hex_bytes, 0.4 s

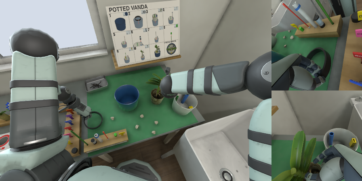R 162 481 406, -35 63 69, 89 45 4, 16, tips 12 20 104, 13 59 105, 5 37 62, -8 34 55. L -297 597 276, -25 97 5, -94 -25 23, 0, tips 13 -34 104, 19 -46 105, 5 -46 105, -8 -34 50. Base. Head 15 51. Camera 1445, 0 78 62, 100 0 0

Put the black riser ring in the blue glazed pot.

800800800800800800CE28008008008008008008008008008008008007FB7BD76B804827778FF88008008008008008008008008008007F37D7800800800800800
